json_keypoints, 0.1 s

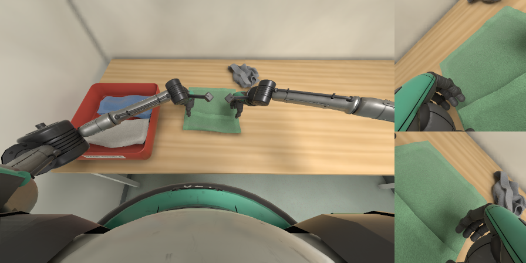R 488 -181 855, -7 0 -100, 99 13 -7, 45, tips 15 17 125, 21 76 125, 4 77 125, -12 77 121, -27 78 110. L 496 34 856, -5 -1 -100, -99 14 5, 44, tips 15 -17 125, 21 -76 125, 4 -76 126, -13 -77 122, -27 -79 109. Base. Head 0 57. Camera 93 0 1355, 49 0 -87, 0 -100 0
{"right": {"points": [495.6, -180.7, 974.5, 455.7, -185.0, 856.9, 519.6, -176.8, 852.7], "thumb": [15.0, 16.8, 124.6], "index": [21.1, 76.2, 125.5], "middle": [3.7, 76.6, 125.1], "ring": [-12.2, 77.1, 121.4], "little": [-27.3, 78.3, 109.6]}, "left": {"points": [502.4, 34.7, 975.6, 464.5, 38.4, 857.4, 528.1, 29.7, 854.2], "thumb": [15.1, -16.9, 124.6], "index": [21.1, -76.0, 125.4], "middle": [4.2, -76.4, 125.6], "ring": [-12.7, -76.7, 121.8], "little": [-27.1, -78.7, 109.2]}, "base": [0.0, 0.0, 0.000], "head": [-0.001, 0.999]}

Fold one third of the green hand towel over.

{"right": {"points": [488.7, -180.6, 978.2, 454.3, -185.1, 858.9, 518.4, -176.9, 857.6], "thumb": [15.0, 16.8, 124.4], "index": [21.1, 76.3, 125.5], "middle": [3.7, 76.8, 125.5], "little": [-27.2, 78.5, 109.6]}, "left": {"points": [495.7, 34.8, 978.9, 463.1, 38.5, 859.0, 527.3, 29.8, 858.8], "thumb": [15.1, -17.0, 124.6], "index": [21.2, -76.8, 125.3], "middle": [4.3, -76.8, 125.4], "ring": [-12.6, -76.7, 121.8], "little": [-27.0, -78.9, 109.2]}, "base": [-0.2, 0.0, 0.000]}
